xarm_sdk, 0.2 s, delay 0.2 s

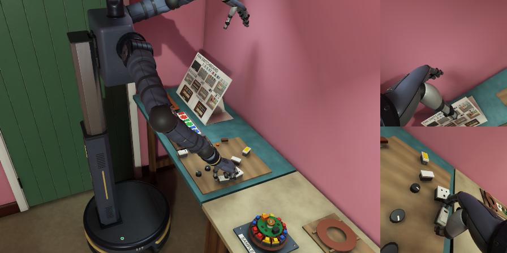R 360 -485 833, 0 0 -100, 98 -18 0, 50, tips 15 14 124, 23 80 125, 6 80 126, -10 40 66, -21 39 60. L 607 -65 1371, 0 0 -100, -100 0 0, 96, tips 15 12 123, 21 -106 124, 4 -106 125, -13 -107 122, -28 -104 102. Base. Camera -242 -1384 1853, 35 74 -57, 91 -41 3
right.set_servo_cartesian([360.1, -485.0, 833.4, -180.0, -0.1, 79.4])
right.set_gripper_position(446)
right.move_thumb(15.2, 14.2, 124.2)
right.move_index(23.2, 79.5, 125.3)
right.move_middle(6.1, 79.5, 125.6)
right.move_ring(-9.7, 40.0, 66.1)
right.move_little(-21.5, 39.3, 59.9)
left.set_servo_cartesian([606.8, -65.1, 1371.5, 180.0, 0.0, -90.0])
left.set_gripper_position(850)
left.move_thumb(15.1, 12.0, 123.1)
left.move_index(21.1, -105.7, 124.2)
left.move_middle(4.0, -106.2, 125.3)
left.move_ring(-12.5, -106.9, 121.5)
left.move_little(-28.1, -104.4, 102.2)
base.move(0.0, 0.0, 0.0)

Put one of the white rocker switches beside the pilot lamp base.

right.set_servo_cartesian([360.1, -487.0, 834.2, -180.0, -0.1, 79.4])
right.set_gripper_position(442)
right.move_thumb(15.1, 14.8, 124.2)
right.move_index(23.4, 79.0, 125.3)
right.move_middle(6.1, 78.8, 125.3)
right.move_little(-21.2, 39.4, 59.2)
left.set_servo_cartesian([606.7, -65.4, 1371.4, 180.0, 0.0, -90.0])
